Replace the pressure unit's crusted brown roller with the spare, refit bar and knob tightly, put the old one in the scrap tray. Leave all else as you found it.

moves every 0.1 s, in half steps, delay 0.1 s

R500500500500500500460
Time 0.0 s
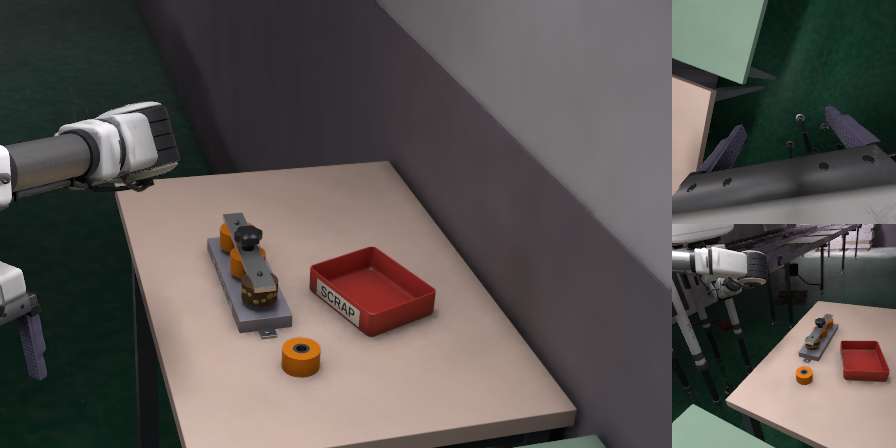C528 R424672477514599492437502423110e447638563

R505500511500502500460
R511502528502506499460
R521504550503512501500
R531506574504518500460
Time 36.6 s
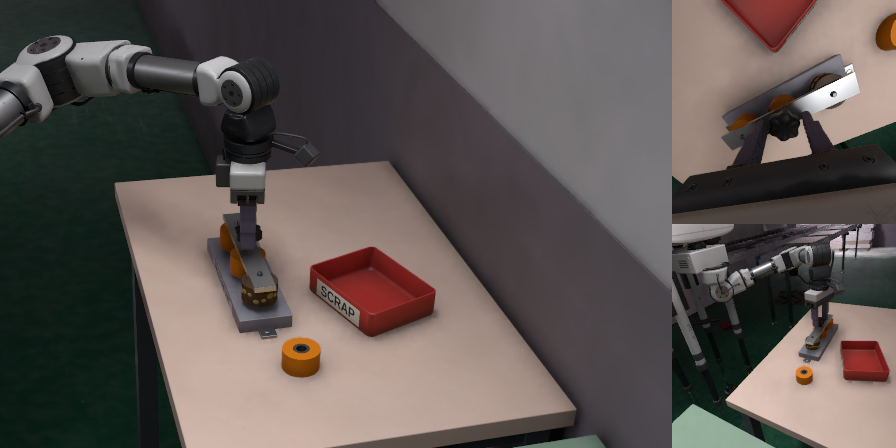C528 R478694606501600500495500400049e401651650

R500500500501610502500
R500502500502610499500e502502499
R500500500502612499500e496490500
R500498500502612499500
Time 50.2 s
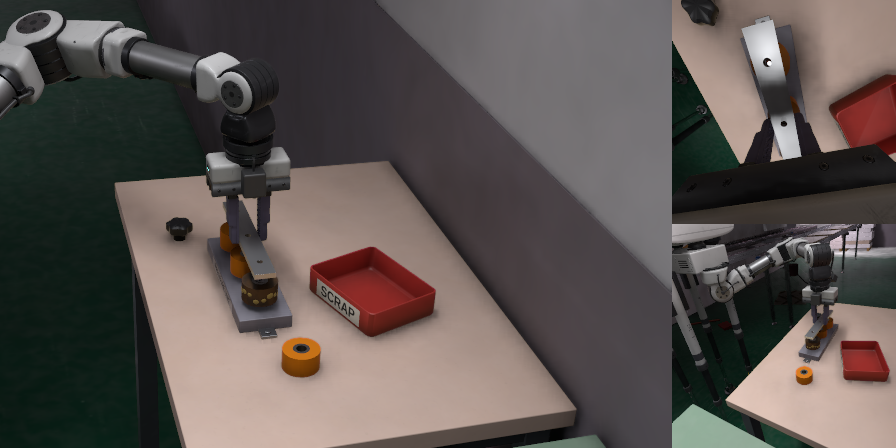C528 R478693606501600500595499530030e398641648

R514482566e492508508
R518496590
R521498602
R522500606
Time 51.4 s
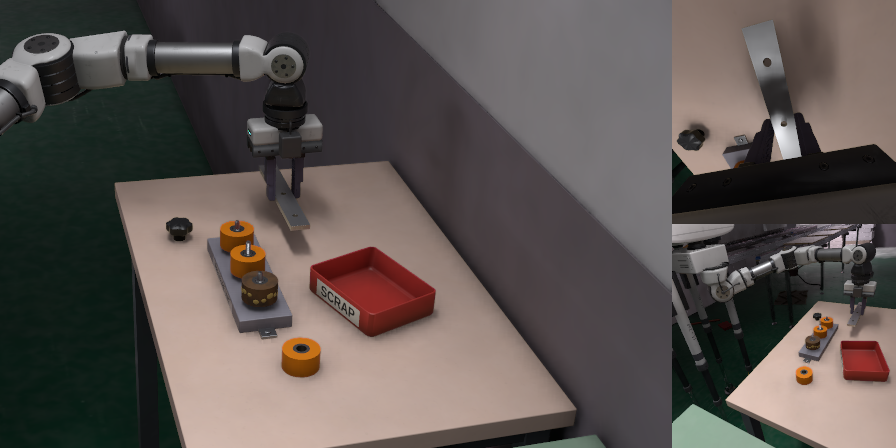C528 R488704655501600500596499530030e398651652

R499548498500500500500
R499530498
R500520500
R500510500
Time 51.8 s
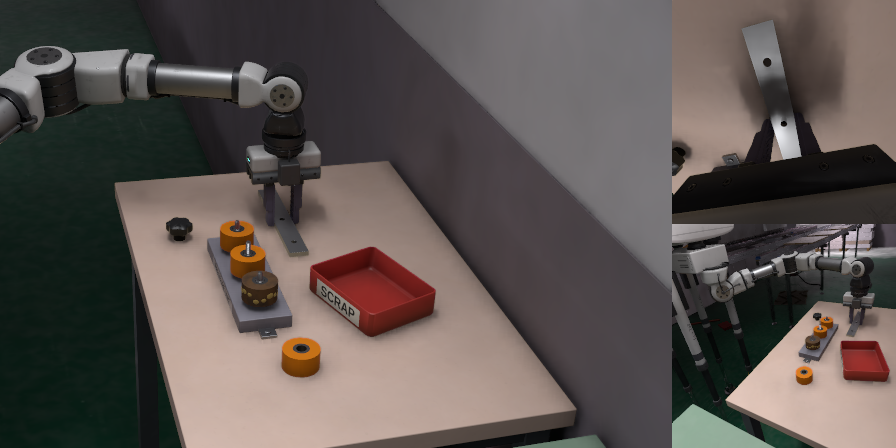C528 R488713655501600500595499530030e397656653

R500508500
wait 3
R500510500500500500514
hold
hold
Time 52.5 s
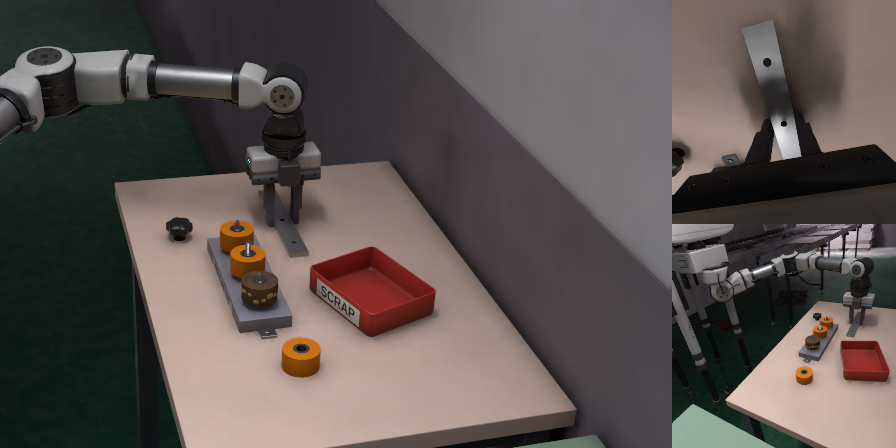C528 R488714655501600500595500530031e398657653

hold
hold
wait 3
R497488499
R497464497
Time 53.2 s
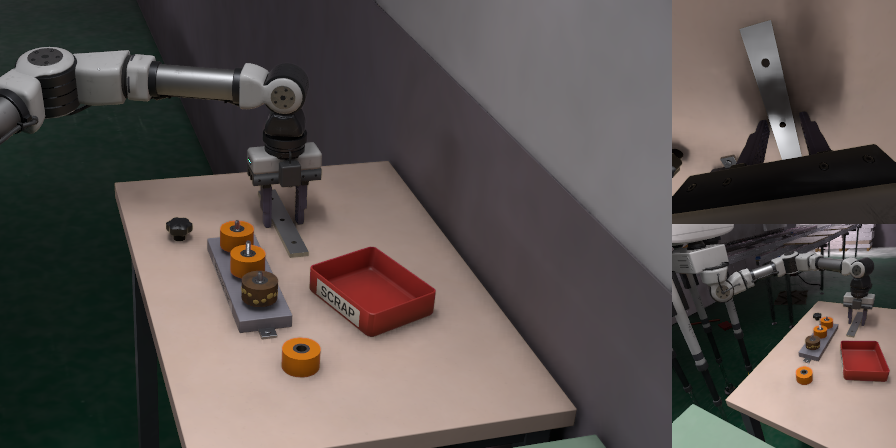C528 R488714655501600500596499530043e398657653

R499430492
R499410481500502500519
R498416464502516495500e493466494
R498432449504534490500
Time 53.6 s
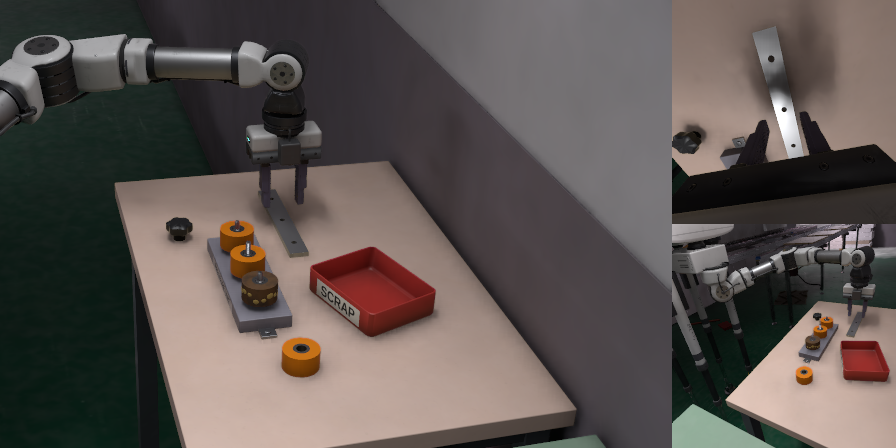C528 R488701653501600500596499529044e398650652

R496454439506552484500
R497470430508564482500
R498486421511568480500
R498494412513568479500
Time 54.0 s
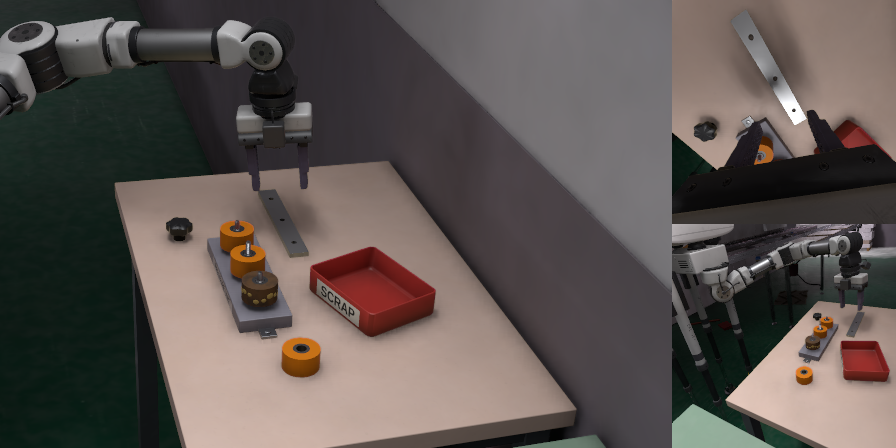C528 R487690640511599502599489494063e392647653

R497498408516568480500
R496498406518566482500
R496498406522566480500
R496498406525564481500
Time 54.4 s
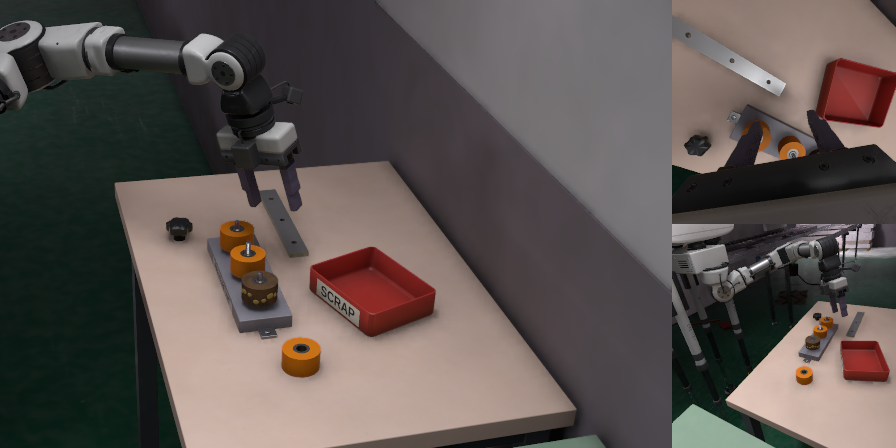C528 R487690621527596504581479446063e389647654

R497498408527564482500
R496498406529564481500e514500496
R496498411532560483500e520494492
R496504417532554484500
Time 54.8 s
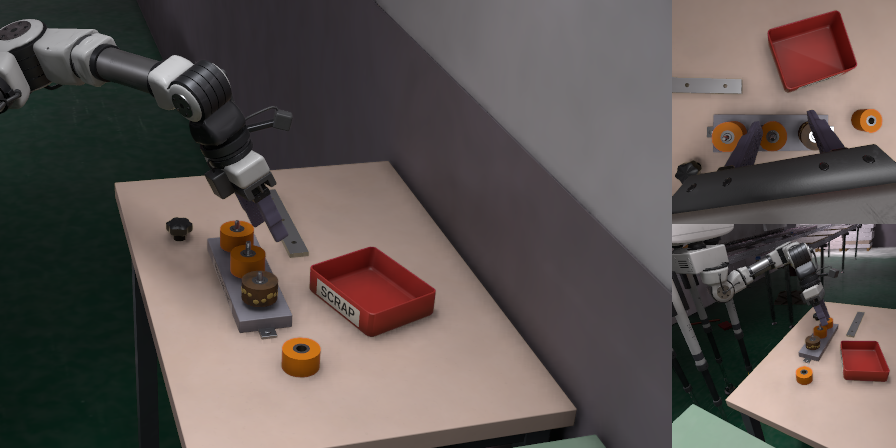C528 R486689601543590506543485411063e390647653

R497526441523538488500
R499546466512522493500
R500554485
R500554496
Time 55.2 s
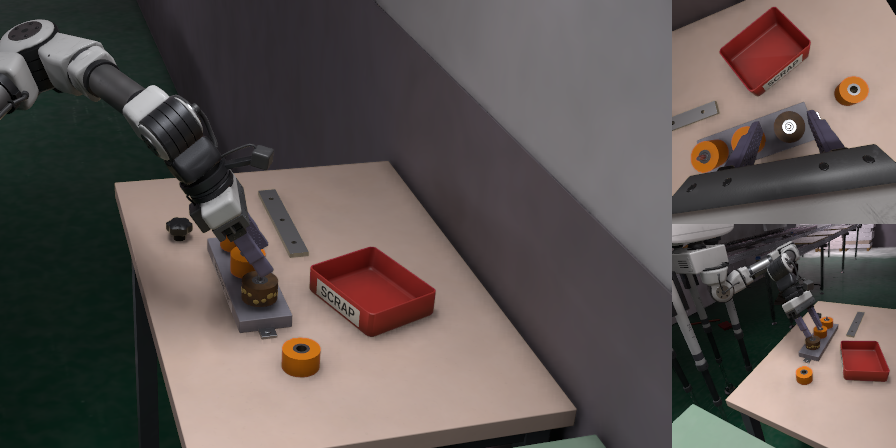C528 R485694588553585507515500401063e394646652

R500546500
R498536501
R500522500
hold
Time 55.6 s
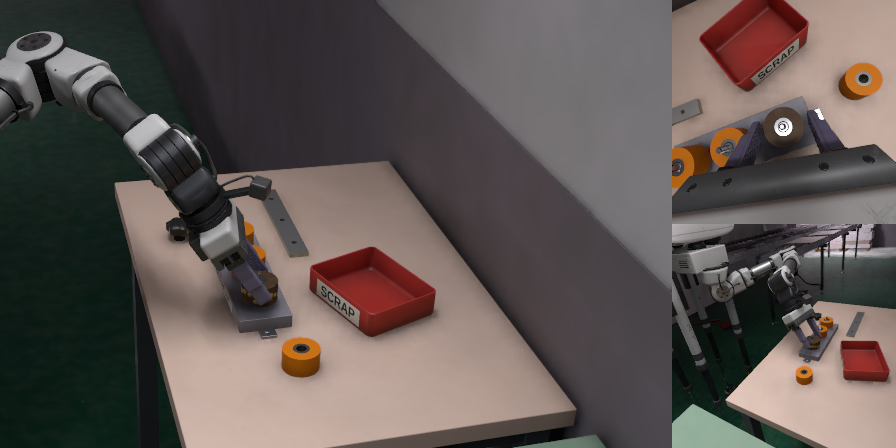C528 R485704588553584507514500401063e396651652

hold
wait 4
R501498502
R501498502500500500460
R501498502500500500460
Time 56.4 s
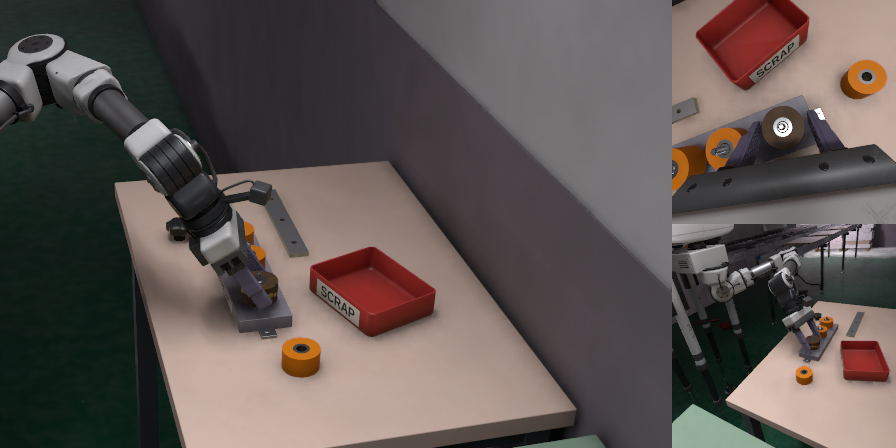C528 R485705588553585507514500401063e396651653

R500500500500500500460
R500500500500500500460
R498502501500500500460
R498502501500500500490
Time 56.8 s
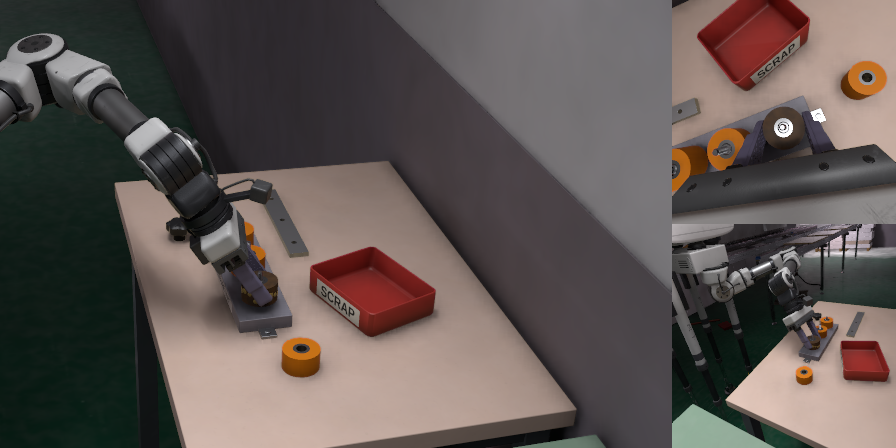C528 R485705588553584507514500401050e396651653

R500502500501500502490
R500502500501500502490
hold
hold
hold
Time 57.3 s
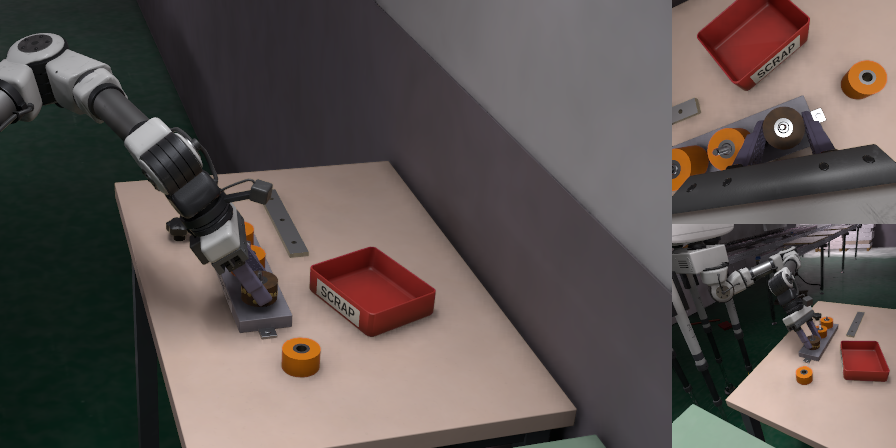C528 R485705588553585507514500401049e396651652

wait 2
R500482500
R500460500
R503432501
R508424503
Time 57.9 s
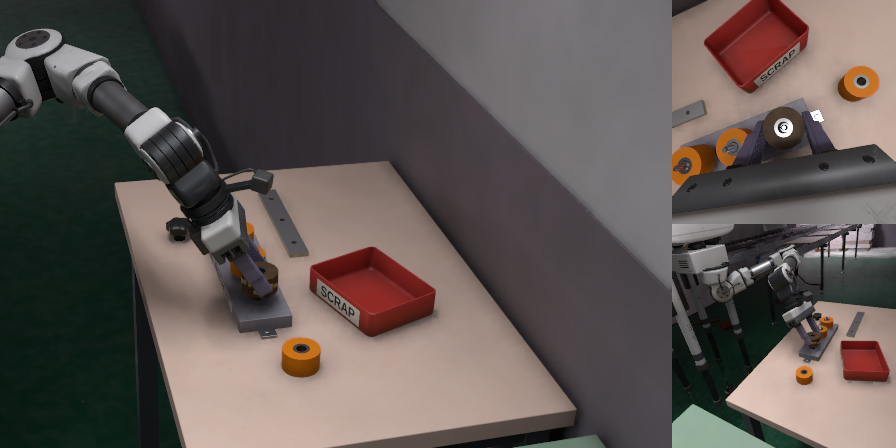C528 R485699588552585507514500401049e396649652

R537442511
R566470518500498500500
R591490525
R604498531501496497500
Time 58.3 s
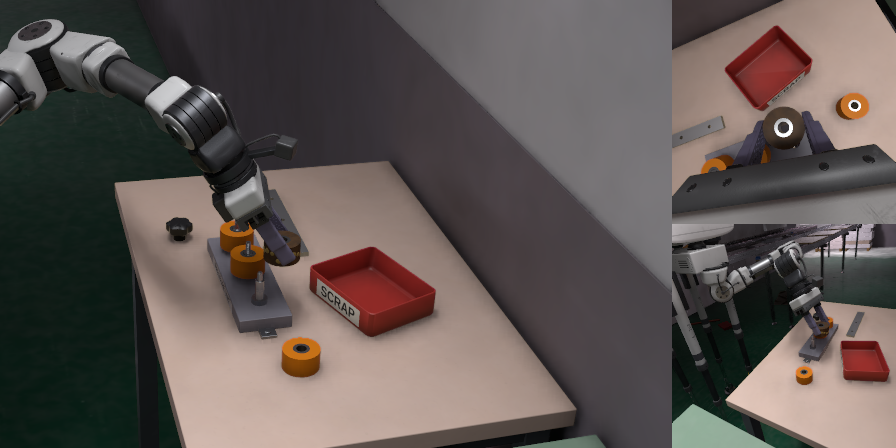C528 R495689591552585508515500401049e398645650

R609500533
R607504529499498498500
R591518525500498500500
R569532519
